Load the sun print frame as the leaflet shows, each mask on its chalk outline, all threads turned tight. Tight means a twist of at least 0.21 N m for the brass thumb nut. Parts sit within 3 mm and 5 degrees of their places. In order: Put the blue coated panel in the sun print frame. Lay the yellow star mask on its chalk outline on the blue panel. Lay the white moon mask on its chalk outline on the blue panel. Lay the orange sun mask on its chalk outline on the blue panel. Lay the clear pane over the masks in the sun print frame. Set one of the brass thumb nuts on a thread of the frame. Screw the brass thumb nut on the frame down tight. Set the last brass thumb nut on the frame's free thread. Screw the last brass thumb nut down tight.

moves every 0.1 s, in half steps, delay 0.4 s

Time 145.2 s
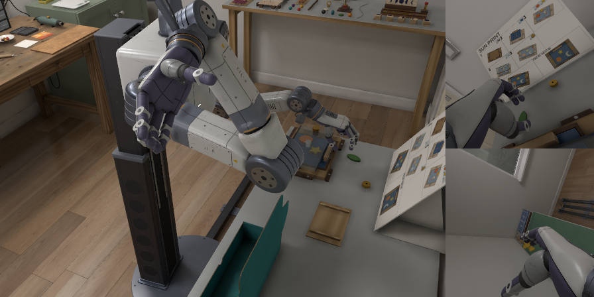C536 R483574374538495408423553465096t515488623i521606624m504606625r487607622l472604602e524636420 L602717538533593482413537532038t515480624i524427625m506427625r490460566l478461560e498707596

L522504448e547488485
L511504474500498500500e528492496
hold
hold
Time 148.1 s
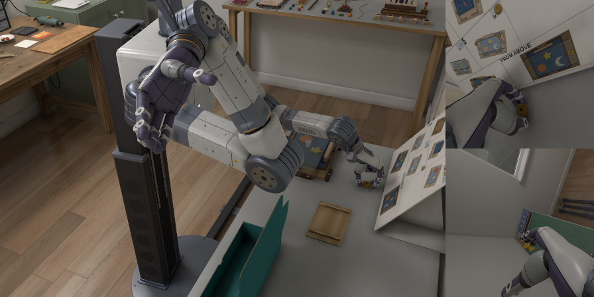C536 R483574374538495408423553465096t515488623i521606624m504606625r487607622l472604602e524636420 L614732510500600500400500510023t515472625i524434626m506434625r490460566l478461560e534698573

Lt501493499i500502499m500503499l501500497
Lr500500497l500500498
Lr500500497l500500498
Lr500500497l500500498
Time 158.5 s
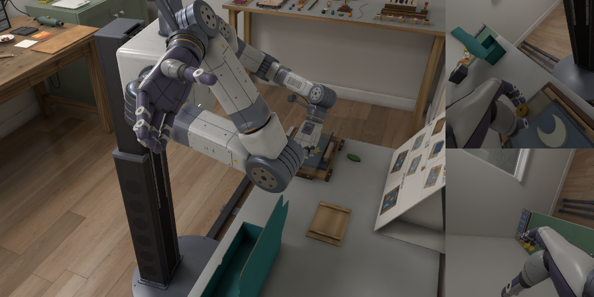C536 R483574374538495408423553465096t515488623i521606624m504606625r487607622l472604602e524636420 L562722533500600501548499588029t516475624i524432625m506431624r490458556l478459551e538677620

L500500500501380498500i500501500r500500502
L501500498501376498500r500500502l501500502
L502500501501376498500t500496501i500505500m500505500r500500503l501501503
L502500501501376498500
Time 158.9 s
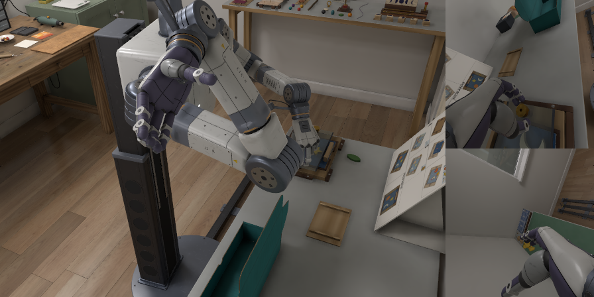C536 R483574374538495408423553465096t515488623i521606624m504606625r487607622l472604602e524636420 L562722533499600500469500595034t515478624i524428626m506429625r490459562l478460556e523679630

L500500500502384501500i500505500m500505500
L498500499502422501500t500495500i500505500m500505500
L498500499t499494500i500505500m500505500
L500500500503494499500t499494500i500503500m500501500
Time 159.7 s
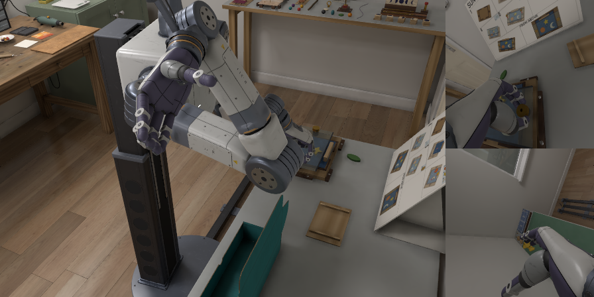C536 R483574373538495408423553465096t515488623i521606624m504606625r487607622l472604602e524636420 L562722533500600499400500498022t515473625i524436626m506436626r490459566l479461559e495707597

L500500500500604500500m499509497r500500497l501499497
L500500500500618500500r500500497l501500497
L500500500499622502500
L500500500499622502500m500508497r500500497l500500498
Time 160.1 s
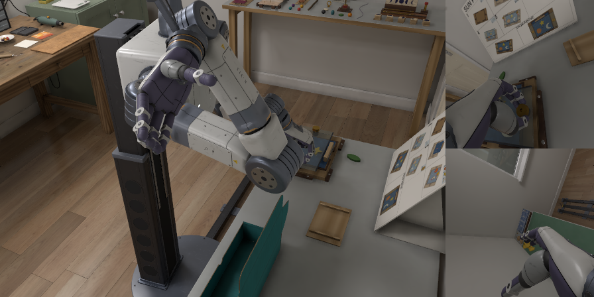C536 R483574373538495408423553465096t515488623i521606624m504606625r487607622l472604602e524636420 L562722533500600500400500508020t515471624i524436625m506437625r490459564l479461557e495706598

L500500500499622502500
L499500502499620502500e590430523
L499500502499622502500i499510497r500499498l500499498
L500500500499622502500
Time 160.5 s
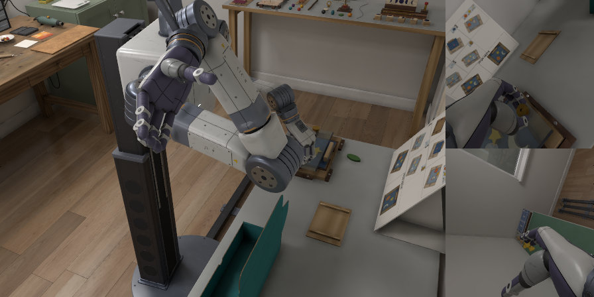C536 R483574374538495408423553465096t515488623i521606624m504606625r487607622l472604602e524636420 L562722533500600501437499578019t516471624i524436625m505437625r490460560l480461554e509692622

L500500500499624502500
L500500500499624502500r500499499l500499499
L500500500500622500500
L500500500500622500500
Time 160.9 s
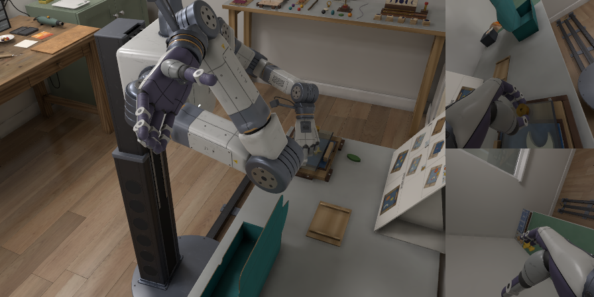C536 R483574374538495408423553465096t515488623i521606624m504606625r487607622l472604602e524636420 L562722533501600501514499599019t516471624i524436626m506437625r490459558l479460552e527677628

L500500500502598501500r499499499l500499500
L500500500502552501500
L500500500500492500500t500491498i499505499m500504499
L500500500500434500500t499500500i500501500m500501500r501501500l500501500
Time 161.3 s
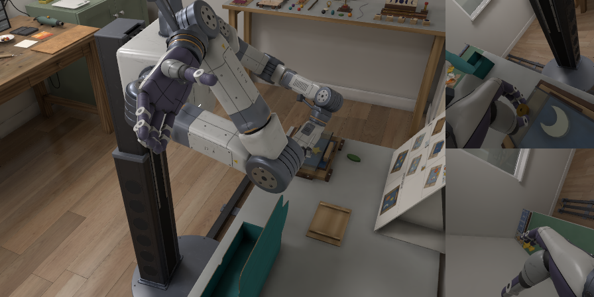C536 R483574374538495408423553465096t515488623i521606624m504606625r487607622l472604602e524636420 L562722533501600499583500555019t516471624i524436626m506437625r490458557l478459551e542677615

L499500502500394500500t500502500i500498500m500498500
L499500502500380500500t501504500i500496500m500496500
L500500500500378500500t501506500i500492500m500492500r500501502l500500501
L500500500498378499500i500494500m500492500r500501504l501502503e423494574
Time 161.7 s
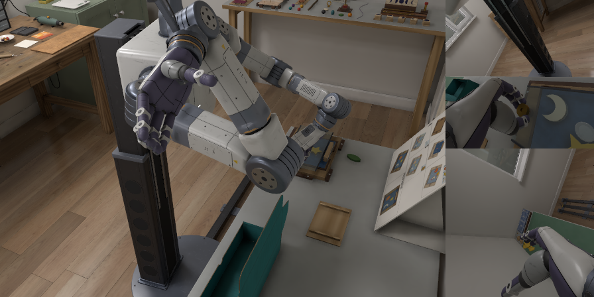C536 R483574374538495408423553465096t515488623i521606624m504606625r487607622l472604602e524636420 L562722533500600500594500534020t516471624i524436626m506437625r490457556l478458551e548677607

L500500500499378497500t499503500m500495500l501501505
L498500499499380497500m500499500r499500506l501501503e424510542
L499498497498382499500i499500500r499500505l500500502
L499498497498380499500l500500502e414564483
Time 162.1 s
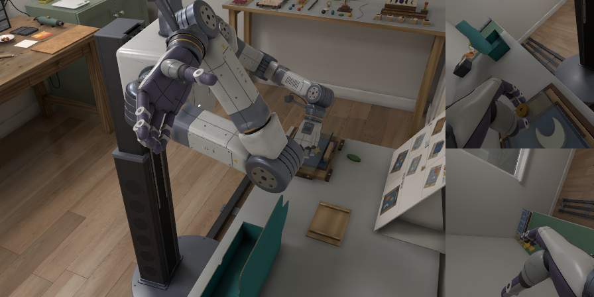C536 R483574374538495408423553465096t515488623i521606624m504606625r487607622l472604602e524636420 L562722533500600501540499591031t516476624i524430626m506431625r491459557l478459551e536677622

L501498498499380497500r500500502
L501498498499376497500t500499500r500500502
L503498499499376497500t500495500i500506500m500505500l501500503
L500498500501376498500
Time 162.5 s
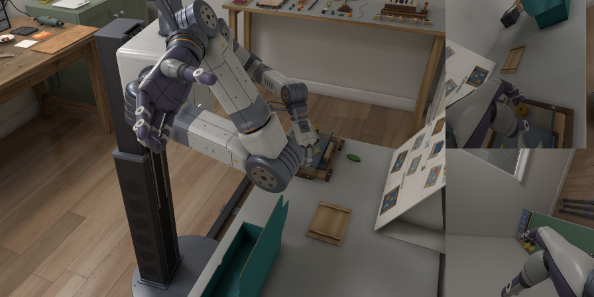C536 R483574374538495408423553465096t515488623i521606624m504606625r487607622l472604602e524636420 L562722533499600501461499592035t515478624i524428626m506428625r490460564l478460556e522679630

L498498499503398499500t500495500i500506500m500505500
L498498499503442499500t500495500i500506500m500505500
Lt500495500i500506500m500505500
Lt500498500i500504500m500506500
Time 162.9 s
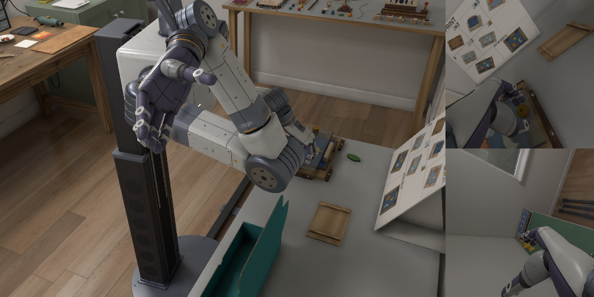C536 R483574374538495408423553465096t515488623i521606624m504606625r487607622l472604602e524636420 L562722533500600499406500533030t515476624i523431626m506431626r490460566l479461558e504697616

L500502500500500500500t500494498i500503498m500503498r500500499
L500502500t501486496i499506497m500505497r500500497l500500498
L500502500500504500500t501479494i498509497m500507496
L500500500500536500500t501481494r500500497l501500497
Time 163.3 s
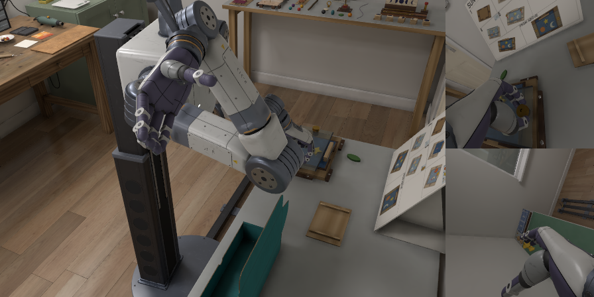C536 R483574374538495408423553465096t515488623i521606624m504606625r487607622l472604602e524636420 L562722533501600500400500498022t515473625i524437626m506436626r490460566l479461559e497706599

L502500501500574500500m500508497r500500497
L501500503500598500500i499509497l501500498
L502500501500606500500r500500497l500500498
L502500501500608500500
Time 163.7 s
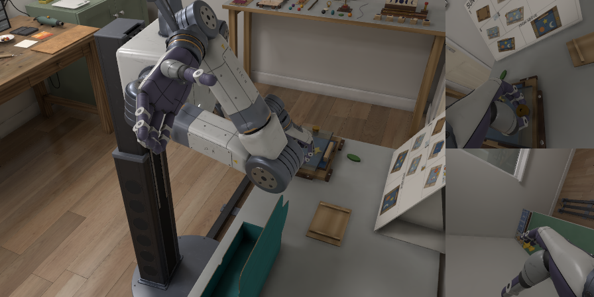C536 R483574374538495408423553465096t515488623i521606624m504606625r487607622l472604602e524636420 L562722533500600500400500500019t516471624i524437625m506436625r490460564l479460558e497706599

L502500501500606500500r500500497l500500498
L502500501499606502500
L502500501499608502500r500499497l500499498
L502500501499608502500e574450505
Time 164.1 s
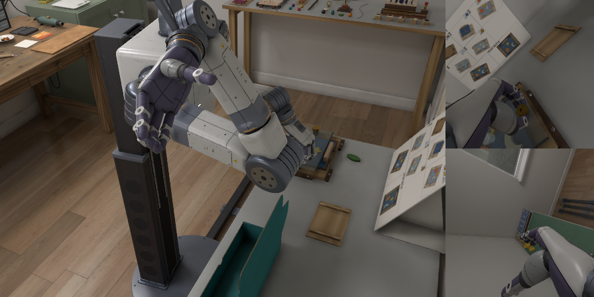C536 R483574374538495408423553465096t515488623i521606624m504606625r487607622l472604602e524636420 L562722533500600501421500562019t516471624i524438625m506437625r490460561l479460555e506695618

L502500501497608501500
L502500501497606501500r500499499l500499498
L503500499499608502500
L503500499500608500500
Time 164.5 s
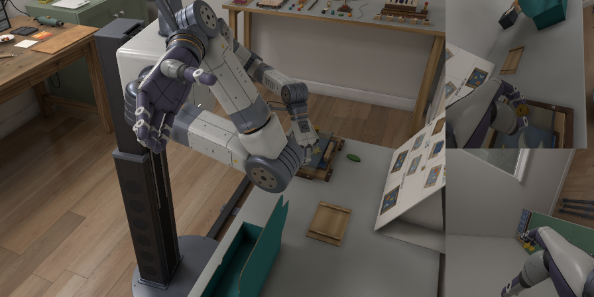C536 R483574374538495408423553465096t515488623i521606624m504606625r487607622l472604602e524636420 L562722533500600501482499598019t516471624i524438625m506436625r490460558l479460553e523678630

L501500498500608500500r499499499
L501500498500608500500
L501498498502606501500
L501498498502572501500
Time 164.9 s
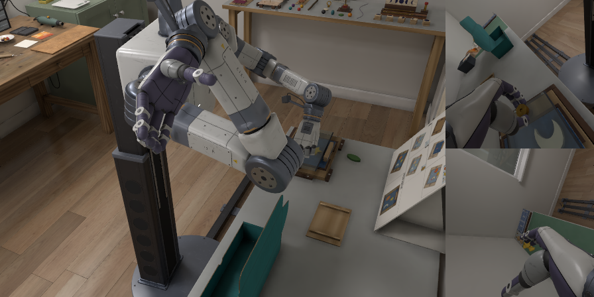C536 R483574374538495408423553465096t515488623i521606624m504606625r487607622l472604602e524636420 L562722533500600500552500585019t516471624i524437625m506436625r490458557l478459551e536675624

L501498498502528501500t500486496i499508498m500507498r500499500
L498500499500466500500t500494499i499503499m500503499
L500500500500416500500t500501500i500499500m500499500r500501500
L500500500500388500500t500503500i500497500m500497500r500501500
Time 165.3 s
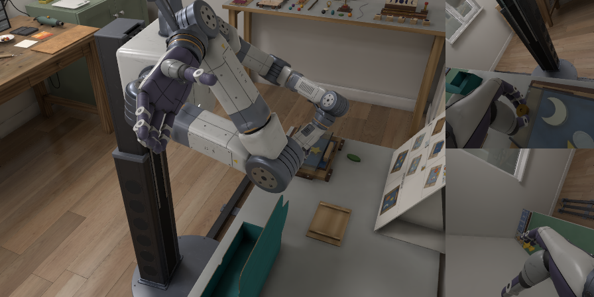C536 R483574374538495408423553465096t515488623i521606624m504606625r487607622l472604602e524636420 L562722533500600500595500531019t516471624i524437625m506436625r490458556l478459551e547676609

L500500500500380500500t501504500i500495500m500495500
L500500500498380499500t500506500i500492500m500494500r500501502l500501501
L500500500498378499500t500504500i499493500r500501506l501502505
L498500499498382499500t499502500i500496500r500501505l500501504e423508550
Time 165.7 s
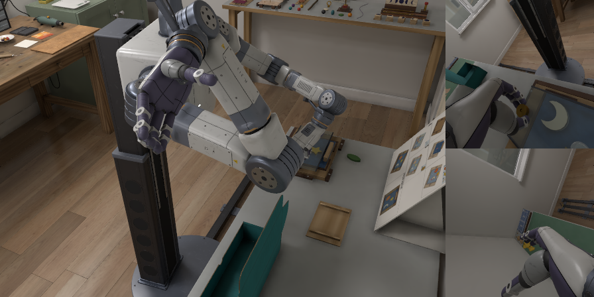C536 R483574374538495408423553465096t515488623i521606624m504606625r487607622l472604602e524636420 L562722533500600500581500558022t516472624i524436625m506435626r490458556l478459551e545676611

L498500499498382499500l500500505e411540521
L498500499499382497500i500501500r500500502l500501504e404566492
L500500500501380498500m500501500r500500502l501501504
L501500498501378498500r500500502
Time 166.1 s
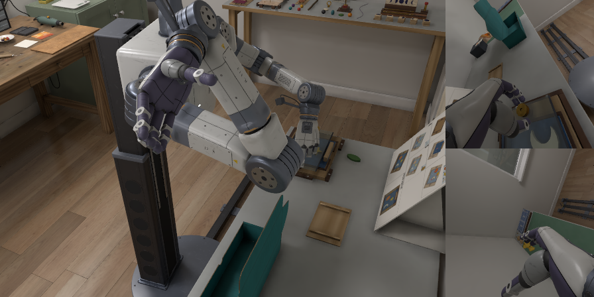C536 R483574374538495408423553465096t515488623i521606624m504606625r487607622l472604602e524636420 L562722533500600501512500599034t516477624i524428625m506428626r490459560l478460553e532674627

L501500498501378498500t500496500i500504500m500504500r500500504
L500500500501378498500t500495500i500505500m500506500
L500500500502380501500i500505500m500506500r500500502
L498500499502414501500t500496500i500505500m500506500
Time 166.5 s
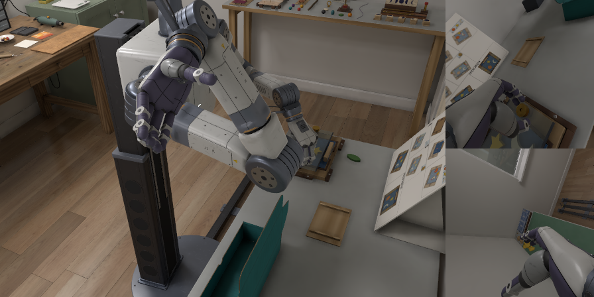C536 R483574374538495408423553465096t515488623i521606624m504606625r487607622l472604602e524636420 L562722533500600500436500577034t515478624i524429625m506428626r490460563l478461558e515685627

L496500498503458499500t500501500i500505500m500506500
Li500505500m500501499
L499502502502500501500t500497499i500501499m500503498
Lt501489497i499504498m500506497r500500498l500500499
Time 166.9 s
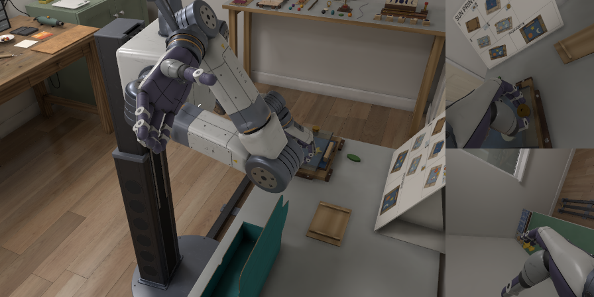C536 R483574374538495408423553465096t515488623i521606624m504606625r487607622l472604602e524636420 L562722533500600499400500507025t515474624i524434625m506434626r490460566l479461559e498703605

L498500499t501482495i498507497m499509496r500500497l501500497
L498500499500516500500t501487497m499507498
L500500500500552500500r500500497
L500500500500586500500r500500497l501499498
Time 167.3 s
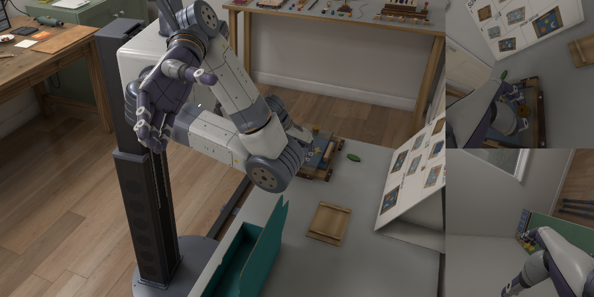C536 R483574374538495408423553465096t515488623i521606624m504606625r487607622l472604602e524636420 L562722533501600499400501498022t515473624i524436625m507436625r490460566l479461559e496706598

L500500500500602500500t501487496l500500498
L500500500500606500500t500485496i499508498m500507497r500500497l500500498
L500500500500606500500t500483495i499509497m500508496l500500498
L500500500499606502500m500509496r500499497l500499498
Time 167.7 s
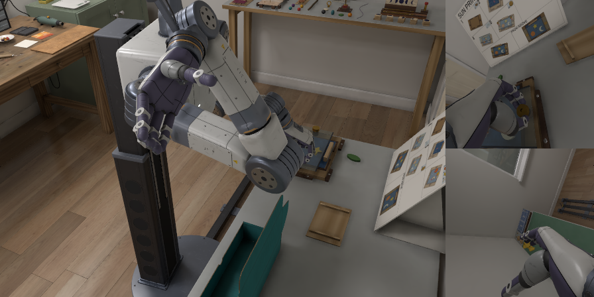C536 R483574374538495408423553465096t515488623i521606624m504606625r487607622l472604602e524636420 L562722533500600500402500520020t515471624i523436625m506437625r490460562l479461556e497704603

L500500500499606502500l500499498
L499500502499606502500r500499498e579438518
L499500502499608502500
L500500500499606502500r500499499l500499499
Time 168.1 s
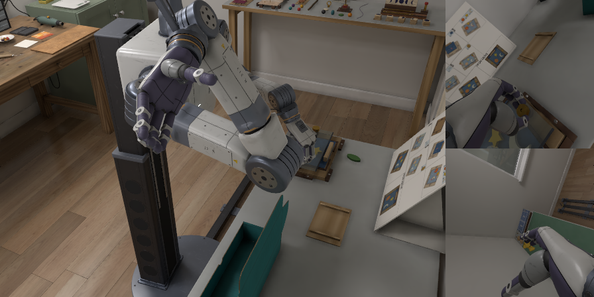C536 R483574374538495408423553465096t515488623i521606624m504606625r487607622l472604602e524636420 L562722533501600501439500580019t515471624i524436625m505437625r490460559l479461554e511689624

L500500500500608500500
L500500500500608500500
L500500500500608500500r499499499l500499499
L500500500499606502500
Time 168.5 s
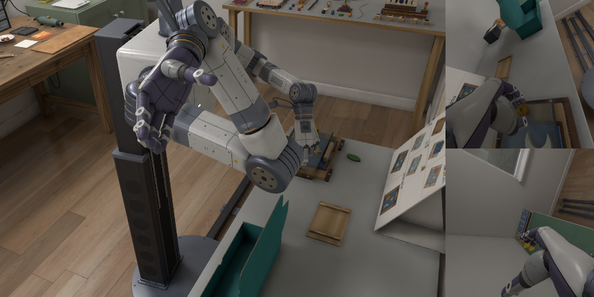C536 R483574374538495408423553465096t515488623i521606624m504606625r487607622l472604602e524636420 L562722533500600501508499600019t515471624i524437625m505437625r490459557l479460552e527676629

L500500500500606500500
L500498500502592501500
L500498500502554501500
L502500501500502500500t500490497i499505499m500505498
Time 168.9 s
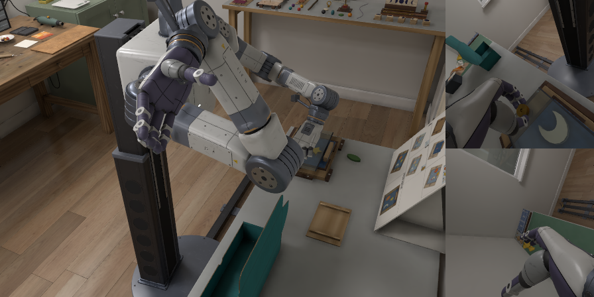C536 R483574374538495408423553465096t515488623i521606624m504606625r487607622l472604602e524636420 L562722533501600500572500569019t515471624i524437625m505437625r490458556l478458551e540677618

L499500502500444500500t500498500i500501500m500501500
L499500502500402500500t500502500i500498500m500498500
L500500500500382500500t501504500i500496500m500496500
L502500501498378499500t501505500i500494500m500493500r500501501l500501501
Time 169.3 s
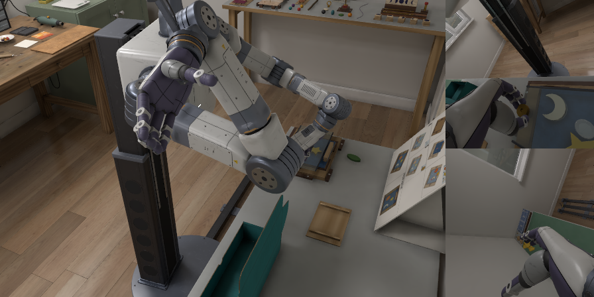C536 R483574373538495408423553465096t515488623i521606624m504606625r487607622l472604602e524636420 L562722533500600500597500525019t515471624i524437625m505437625r490458556l478458551e549677606

L500500500498378499500t501505500i500494500m500493500r501503503l501503503
L500498500498378499500t500503500i500497500m501496500r500502506l500501504e425494566
L498498499498380499500r500501505l501502504e413524537
L498498499498380499500i499500500l501501506e405550510
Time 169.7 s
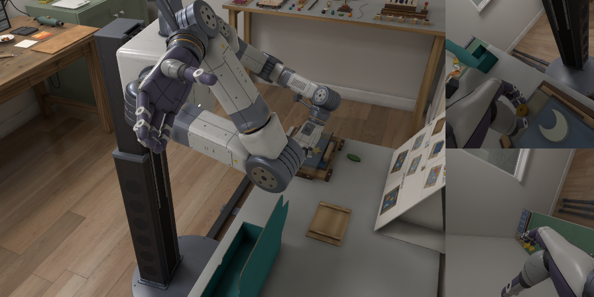C536 R483574374538495408423553465096t515488623i521606624m504606625r487607622l472604602e524636420 L562722533500600501562500578025t515474624i524434625m505434625r490458556l478458551e541677617

L499500497498380499500r500500502l501501504
L501498498499378497500r500500502l500500503e401588448
L501498498499376497500r500500502
L500498500501376498500t500496500i500503500m500504500r500500503l500500501
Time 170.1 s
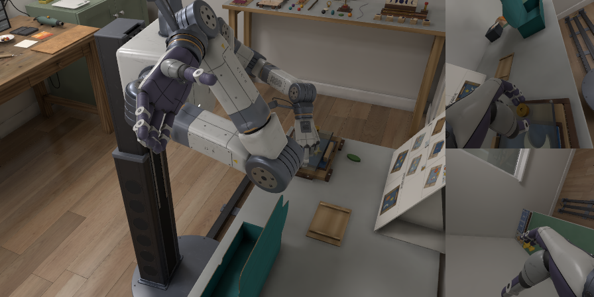C536 R483574374538495408423553465096t515488623i521606624m504606625r487607622l472604602e524636420 L562722533500600501485499599033t515478624i524429625m506429625r490460562l478460555e526677629

L500498500501376498500
L500498500501390498500i500503500m500504500
L500498500501432498500t500497500i500503500m500505500
L500500500t500497500i500503500
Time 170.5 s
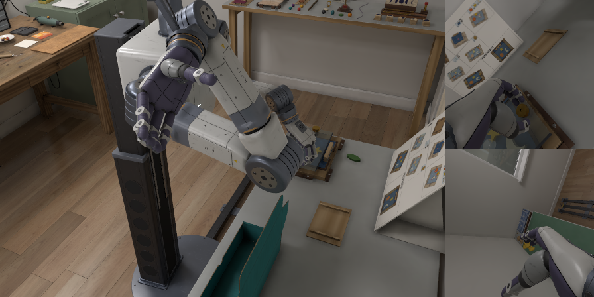C536 R483574374538495408423553465096t515488623i521606624m504606625r487607622l472604602e524636420 L562722533500600499417500556034t515478624i523429625m506429625r490460564l478461559e507693621

L500500500502494501500t500497500i500504500m500505500
Lt500502500m500499500
Lt500502500i500501500m500499500
L500500500500502500500t500494499m500503499
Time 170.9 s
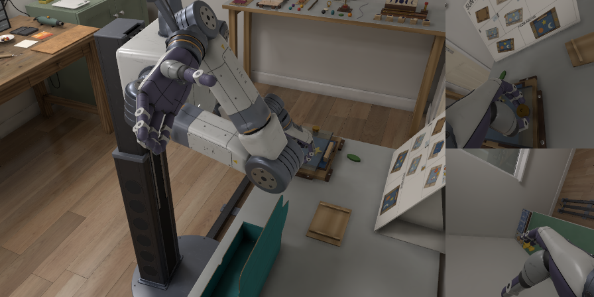C536 R483575373538495408423553465096t515488623i521606624m504606625r487607622l472604602e524636420 L562722533501600499400501499025t515474624i523433625m506435625r490460566l478461559e494707597

L500500500500530500500t501487497i499504499m500507498r500500497l501499498
L500502500500568500500t501483496i499507498m500509497e534464590
L502500501500596500500t501488497i499506498m500506497r500500497l501499497
L502500501500604500500t501488497m500507497r500500497
